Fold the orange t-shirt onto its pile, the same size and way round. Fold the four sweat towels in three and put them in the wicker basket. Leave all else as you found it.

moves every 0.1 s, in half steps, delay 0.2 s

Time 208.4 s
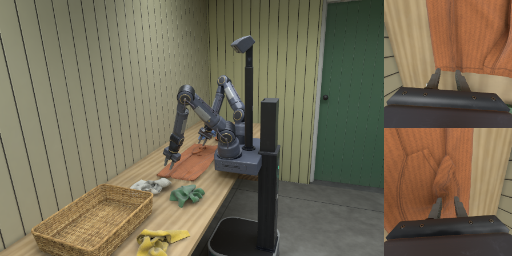C516 R504693780460590518417457536030e557571794 L447691671468592522578539450036e486566633

hold
hold
hold
hold
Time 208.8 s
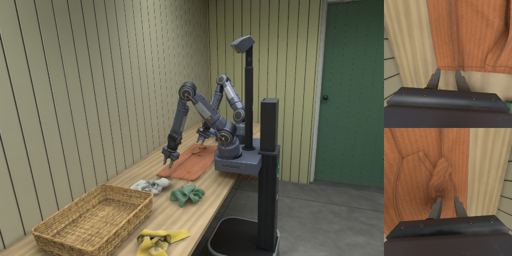C516 R502692781462591517417458536030e556570791 L446690671469593521577537449036e488563641

R500500500498504500500
R496500502496510500503
R494500504496516500500
R492500505494522500505 L502498500
R492500505492528501500
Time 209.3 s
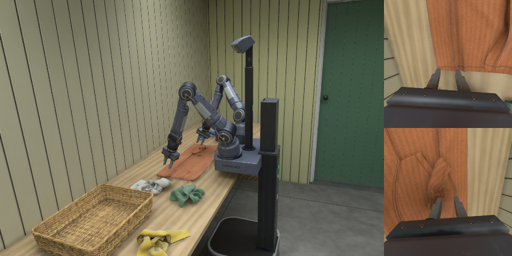C516 R501692781462591517419459541030e555570791 L446690671469593521577537449036e488563641

R490498507490532499500
R489498509490534499500
R489498509490536499505
R489500509490536499500
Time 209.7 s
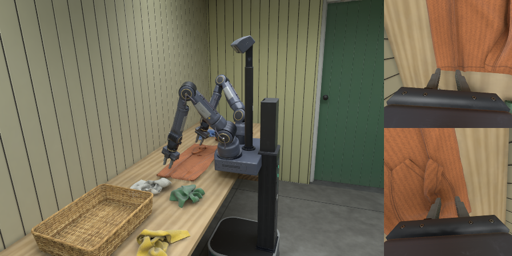C516 R499692783467592519429462559035e553570791 L446690671469593521577537449036e488563641

R491500509490536499500
R491500509490536501500
R491500509488536501505
R492500507488536499500
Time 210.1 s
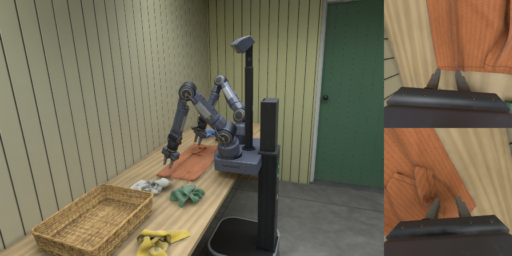C516 R497692785472594520446468578040e551570789 L446690671469593521577537449036e488563641

R492500507490536499500
R492498507490538499500
R494498506490538499505
R494500506490536501500
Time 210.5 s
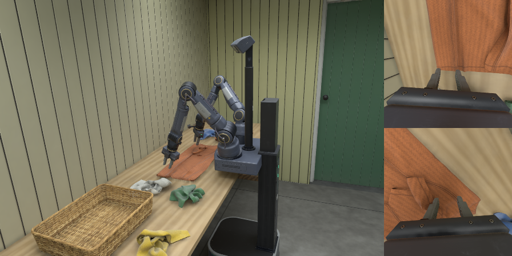C516 R495693786478596519469475592045e550571790 L446690671469593521577537449036e488563641

R494500506490536501500
R496500506488536499500
R496500506488536499504
R496500504490536499500
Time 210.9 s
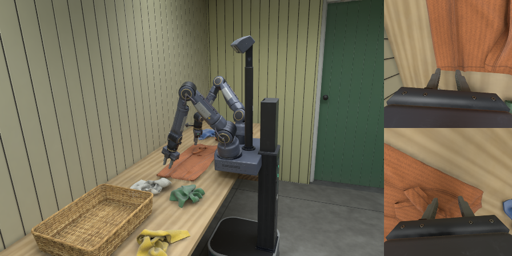C516 R493693788483597517495482598050e549573790 L446690671469593521577537449036e488563641

R496500504490536501500
R496500504492536503500
R498504506492538503503
R496508506494538504500
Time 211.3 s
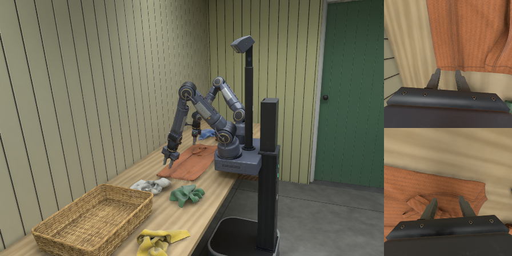C516 R492693789487598513520490597054e548574792 L446690671469593521577537449036e488563641

R496514506496536506500
R498522506497536508500
R496526506497538508500e478512498
R498528506499538508500e476514498
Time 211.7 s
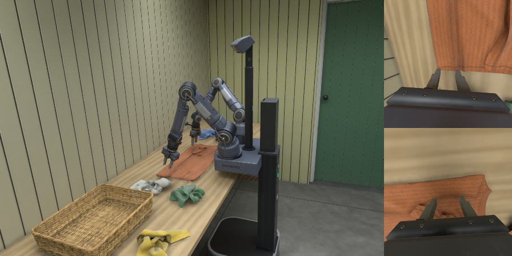C516 R491696790487598513546495589057e546575791 L446690671469593521577537449036e488563641

R498528506498536506500e473514494
R500522504498528506500
R502516502498518504500
R508508493500508502500
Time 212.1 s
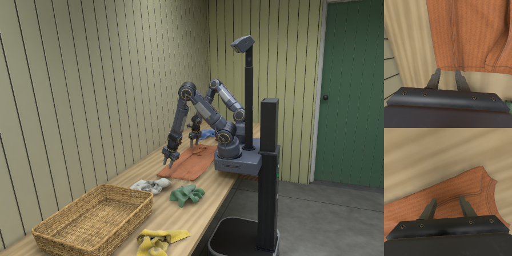C516 R491702792486598514568499574057e541577790 L446690671469593521577537449036e488563640

R513502483
R522500472
R530500466500500500500
R531500464
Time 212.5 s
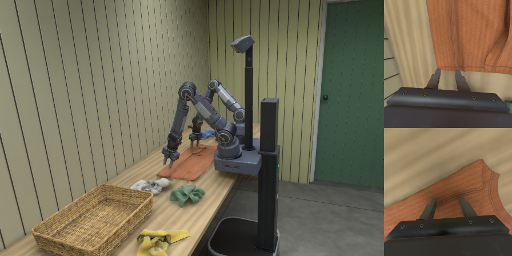C516 R492703790485598515572500570057e538578788 L446690671469593521577537449036e488563641

R531500464
R531500464
R531500464
R531500464
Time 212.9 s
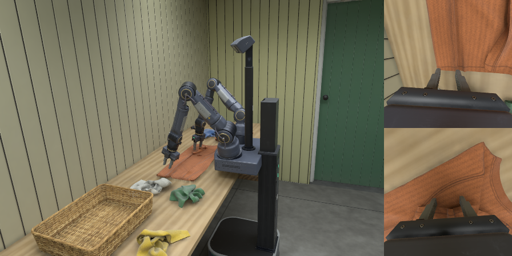C516 R498704782485598515572500570057e536574782 L446690671469593521577537449036e488563641

R533500463
R533500463
R533500463
R531500464
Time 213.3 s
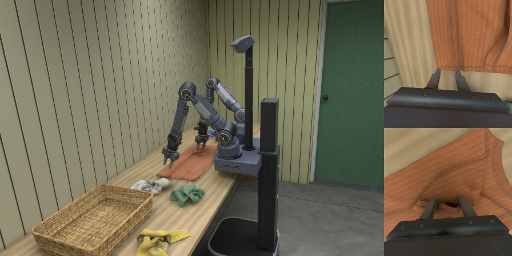C516 R505704775485598515572500570057e534572777 L446690671469593521577537449036e488563641

R532500466
R532500466
R532498466
R532496468
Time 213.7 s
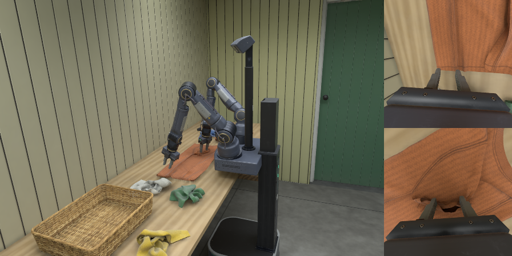C516 R511704767485598515572500570057e535572777 L446690671469593521577537449036e488563641

R534490467
R530482468
R524474470498500500497
R514470473496496496500
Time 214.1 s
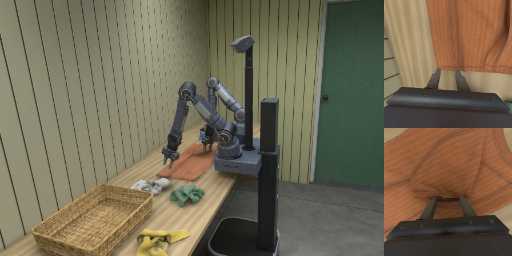C516 R517702761485598515572500570057e535572778 L446690671469593521577537449036e488563641

R508468475494494494496
R502466478493494492500
R501466480493494492500
R499468482496494494500
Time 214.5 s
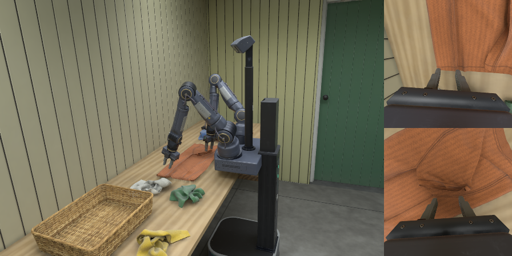C516 R520696755488599512570500571053e539566774 L446690671469593521577537449036e488563641

R499472486496496496500
R501480490496498496500
R501486492496498498497
R502492496
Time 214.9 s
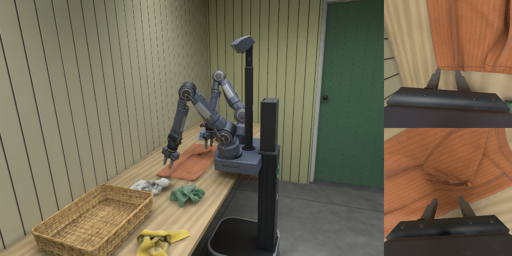C516 R519690752491599508567500574053e545560771 L446690671469593521577537449036e488563641

hold
hold
hold
hold
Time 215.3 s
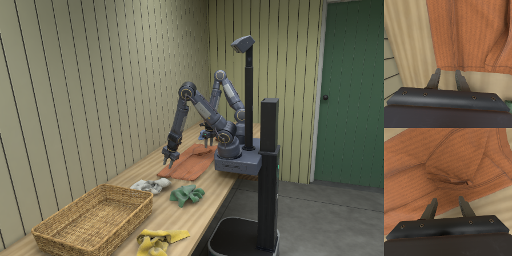C516 R519689751492599507567501574050e548560772 L446690671469593521577537449036e488563641

hold
B498502497
B494509488
B488520474
B482532460
L502500494 B477542448
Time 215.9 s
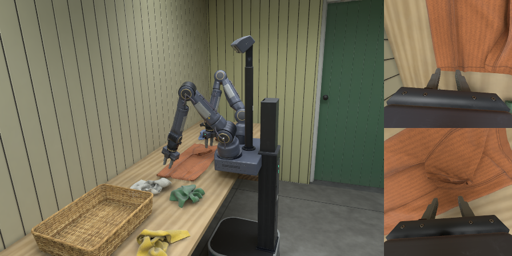C516 R520689751492599506568501573050e549560770 L446690672469593521576537447036e488563640

B473549438
B470554431
B468558427
B468558426
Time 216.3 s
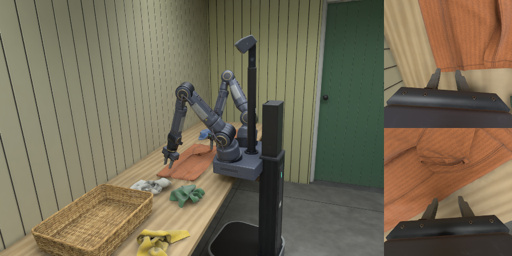C516 R531689739493599508577501563050e563560755 L447690671472593525568537437036e483563634

B469558427
B471555431
B473549438
B477541447
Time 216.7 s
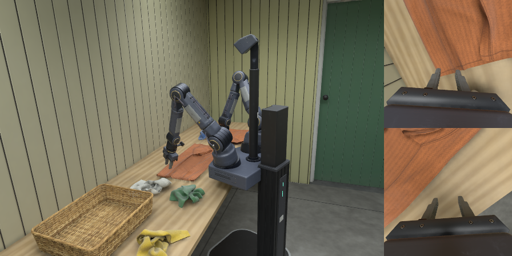C516 R545689720494599509589501545050e579560729 L448690671478593531553537424036e476563628

B481533457
B487522472
B493511486
hold
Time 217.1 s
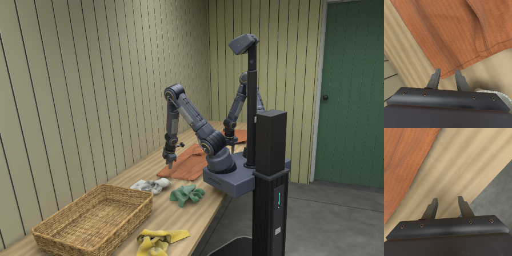C516 R552688703496599510595501531050e587560707 L448690671484593534541537417036e469563624

hold
hold
hold
hold
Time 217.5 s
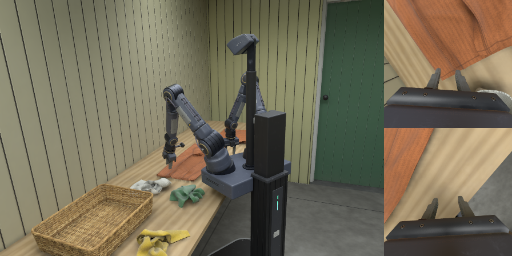C516 R553689701496599510596501528050e588560704 L449690672484593534539537416036e468563624

hold
hold
R485498491500496500500 L500500500498504500500
R464494481498490498500 L496498502496510500503
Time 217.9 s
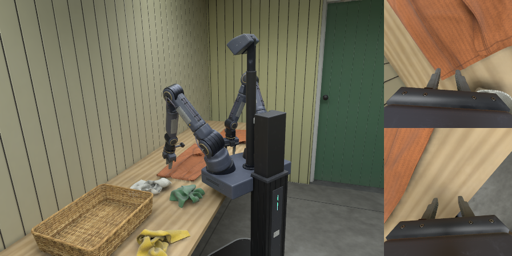C516 R553689701496599510596501528050e588560704 L449690671484593534539537416036e468563623

R439492466498480498500 L490494507492518499500
R423492458498474498500 L486492507490524499505
R414492450498472498500 L482492507488528499500
R412492446496470496500 L482496503486528499507
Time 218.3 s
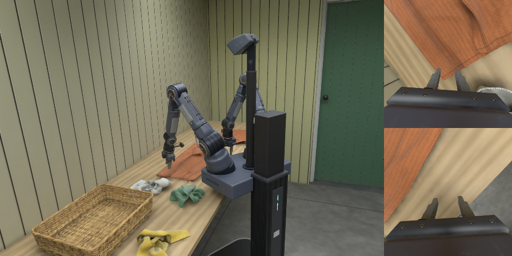C516 R546688698496600509594500535050e584561704 L447690672487594532533535412036e475562632

R410494443496468496500 L482496503486530499500
R416496444496470498500e440532506 L484496505486530499500
R418496444496470498500 L484496503486530499500
R424496445496470498500 L486498503488528499505
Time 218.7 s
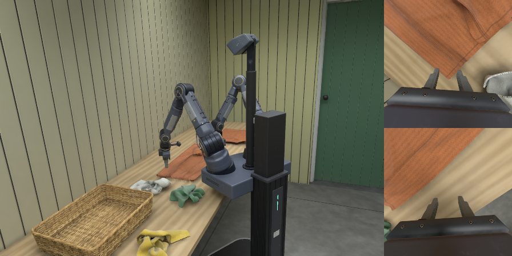C516 R528686687498600506584499554050e571565704 L444689674494597525514526404043e483564643

R426496443496470498500 L486498503488528499500
R429498441496470498500 L484498503488530499500
R431500441496468498500 L486500505486530499500
R436502443498470498500e443540486 L486502503486528501500
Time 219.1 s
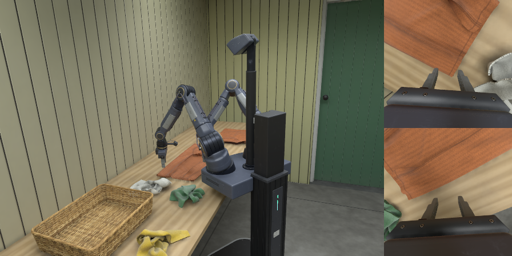C516 R511686676499600502570499571050e559572703 L440688674499599517494517402048e485567648

R440518444498474498500 L486514503488526503500e503530534
R442536444500476500500 L486530501490524503500e501540540
R450552448500478502500 L488542501490522503500e495546538
R461554457500482502500 L490544499492518503500e490542529
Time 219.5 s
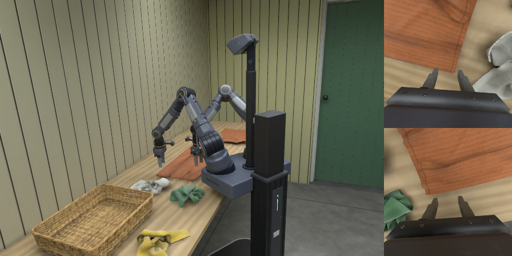C516 R497687664500600500554500584050e546580700 L437689675502600507474507404048e485572654

R474544470500488502500 L494534498494512502500e489532519
R482528479500492502500 L498524500496508502500
R493514488 L500510500
hold
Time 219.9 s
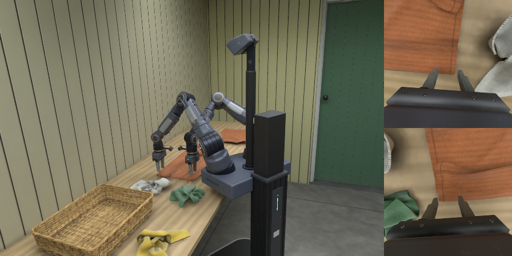C516 R488698655500600500542500591050e535590694 L434698675501600501461501408048e484580660

R502500500500500500500
R502498500
hold
hold
